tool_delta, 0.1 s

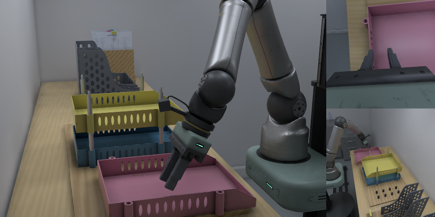R 8 379 845, -46 88 -12, -25 0 97, 34. Camera 468, 0 25 97, 100 1 0

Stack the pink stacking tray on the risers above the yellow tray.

R487490493
